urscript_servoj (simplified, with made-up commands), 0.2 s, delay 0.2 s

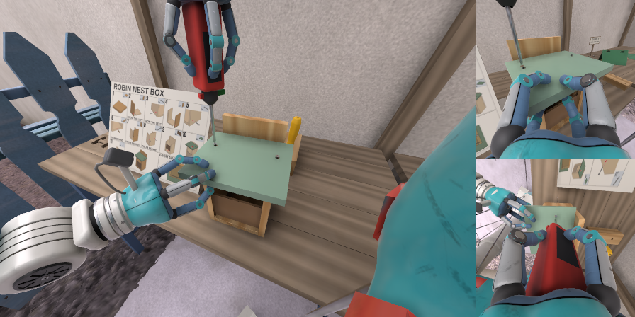R joints 75 61 -60 117 -84 96 -3, 392 -218 1206, -1 0 -100, -25 -97 0, 35, tips 0 -25 122, 26 0 122, 0 24 122, -23 0 122. L joints 65 15 -107 78 -127 -36 -33, 334 -155 1046, -11 -99 -2, -71 7 70, 17, tips 0 17 121, 19 0 122, 0 -13 123, -13 0 122. Torso joints 642. Base. Head -42 38. Camera 141 -58 1249, 59 -53 -62, -67 -74 0
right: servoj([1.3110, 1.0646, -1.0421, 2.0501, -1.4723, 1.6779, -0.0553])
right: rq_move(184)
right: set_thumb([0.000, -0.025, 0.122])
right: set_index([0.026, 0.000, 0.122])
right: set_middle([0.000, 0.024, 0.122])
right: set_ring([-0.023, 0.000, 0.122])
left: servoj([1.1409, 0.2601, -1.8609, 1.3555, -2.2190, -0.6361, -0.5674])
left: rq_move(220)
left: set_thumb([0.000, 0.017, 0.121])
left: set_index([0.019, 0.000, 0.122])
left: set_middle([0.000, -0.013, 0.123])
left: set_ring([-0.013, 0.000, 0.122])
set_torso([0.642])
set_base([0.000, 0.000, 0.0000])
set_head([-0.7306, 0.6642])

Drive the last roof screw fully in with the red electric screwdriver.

right: servoj([1.3059, 1.0654, -1.0440, 2.0531, -1.4774, 1.6743, -0.0556])
right: rq_move(213)
right: set_thumb([0.000, 0.012, 0.093])
right: set_index([-0.023, 0.001, 0.074])
right: set_middle([-0.002, -0.024, 0.070])
right: set_ring([0.025, 0.001, 0.072])
left: servoj([1.1359, 0.2572, -1.8615, 1.3486, -2.2203, -0.6511, -0.5615])
left: rq_move(251)
left: set_thumb([0.000, -0.017, 0.089])
left: set_index([-0.027, 0.000, 0.069])
left: set_middle([0.000, 0.032, 0.065])
left: set_ring([0.030, 0.000, 0.067])
set_base([0.000, 0.000, 0.0003])
